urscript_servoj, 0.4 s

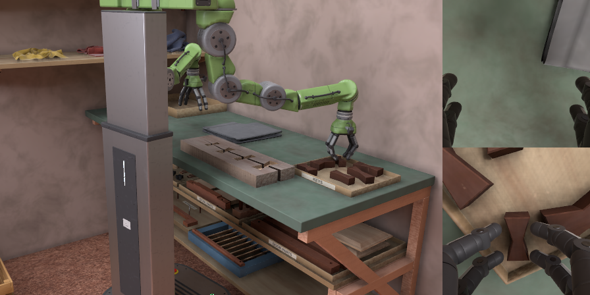R joints 31 11 55 31 139 120 -32, 519 -455 865, 0 0 -100, -77 63 0, 31, tips 18 -23 147, 18 23 147, -18 23 147, -18 -23 147. L joints 20 -21 86 48 59 -147 129, 460 336 948, 0 0 -100, 0 -100 0, 126, tips 18 74 147, 18 -74 147, -18 -74 147, -18 74 147. Torso joints 727. Base. Camera -1056 -1336 1425, 69 67 -29, 70 -71 1
servoj([0.5346, 0.1920, 0.9614, 0.5487, 2.4287, 2.1025, -0.5668]) # right
rq_move(193) # right
set_thumb([0.018, -0.023, 0.147]) # right
set_index([0.018, 0.023, 0.147]) # right
set_middle([-0.018, 0.023, 0.147]) # right
set_ring([-0.018, -0.023, 0.147]) # right
servoj([0.3523, -0.3726, 1.5039, 0.8298, 1.0373, -2.5674, 2.2559]) # left
rq_move(0) # left
set_thumb([0.018, 0.074, 0.147]) # left
set_index([0.018, -0.074, 0.147]) # left
set_middle([-0.018, -0.074, 0.147]) # left
set_ring([-0.018, 0.074, 0.147]) # left
set_torso([0.727])
set_base([0.000, 0.000, 0.0000])

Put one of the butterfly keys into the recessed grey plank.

servoj([0.5345, 0.2049, 0.9252, 0.5515, 2.4492, 2.0672, -0.5463]) # right
rq_move(192) # right
set_index([0.018, 0.024, 0.146]) # right
set_middle([-0.018, 0.024, 0.146]) # right
set_ring([-0.018, -0.024, 0.146]) # right
